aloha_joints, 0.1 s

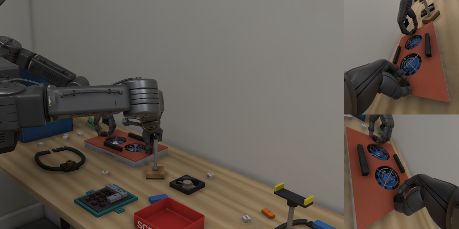R joints 93 25 -116 83 85 -30 17, 591 -26 40, 0 0 -100, 68 74 0, 19, tips 12 23 104, 20 54 105, 6 55 104, -9 33 53, -18 33 48. L joints 97 55 -121 102 80 -28 14, 541 204 42, 0 0 -100, -77 63 0, 20, tips 18 -23 105, 20 -55 105, 4 -57 105, -8 -36 47, -18 -35 43. Torso joints 673. Base. Camera -202 -1167 629, 59 75 -31, 79 -61 3
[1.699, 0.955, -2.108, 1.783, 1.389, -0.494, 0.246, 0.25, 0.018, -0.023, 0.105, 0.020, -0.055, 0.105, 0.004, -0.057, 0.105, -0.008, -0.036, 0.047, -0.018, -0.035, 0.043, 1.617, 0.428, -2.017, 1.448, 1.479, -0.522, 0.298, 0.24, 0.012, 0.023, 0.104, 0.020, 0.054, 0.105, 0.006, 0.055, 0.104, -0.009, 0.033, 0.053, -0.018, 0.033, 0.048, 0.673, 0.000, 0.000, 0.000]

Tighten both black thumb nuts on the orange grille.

[1.695, 0.955, -2.109, 1.783, 1.384, -0.490, 0.250, 0.31, 0.018, -0.021, 0.105, 0.020, -0.059, 0.105, 0.004, -0.061, 0.105, -0.008, -0.035, 0.048, -0.018, -0.035, 0.043, 1.629, 0.430, -2.028, 1.463, 1.431, -0.522, 0.369, 0.05, 0.014, 0.038, 0.099, 0.019, 0.049, 0.103, 0.005, 0.048, 0.102, -0.009, 0.033, 0.051, -0.017, 0.033, 0.046, 0.674, 0.000, 0.000, 0.000]
